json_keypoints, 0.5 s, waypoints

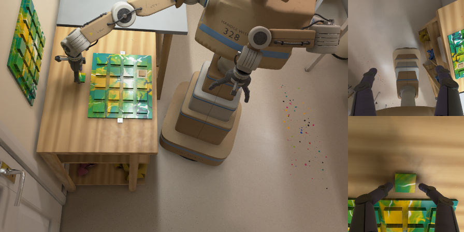R 345 -672 28, -1 0 -100, -95 -33 1, 56, tips 0 -37 146, 0 36 146. L 347 -3 295, 0 0 -100, 0 -100 0, 126, tips 0 75 146, 0 -74 147. Base. Camera 1048 -154 1328, -45 -2 -89, -31 94 14
{"right": {"points": [345.5, -671.8, 148.3, 380.9, -659.8, 28.0, 308.7, -684.6, 28.5], "thumb": [0.0, -36.9, 145.6], "index": [0.0, 36.1, 146.5]}, "left": {"points": [346.8, -3.2, 415.4, 346.5, -76.0, 295.2, 346.5, 70.1, 295.6], "thumb": [0.0, 74.6, 146.0], "index": [0.0, -74.1, 146.5]}, "base": [0.0, 0.0, 0.000]}

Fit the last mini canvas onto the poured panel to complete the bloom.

{"right": {"points": [345.0, -672.4, 136.4, 381.7, -659.8, 16.5, 308.8, -685.4, 16.4], "thumb": [0.0, -36.9, 145.7], "index": [0.0, 35.7, 146.5]}, "left": {"points": [346.8, -3.3, 415.3, 346.5, -76.1, 295.2, 346.6, 70.0, 295.5]}, "base": [-0.1, 0.0, 0.000]}
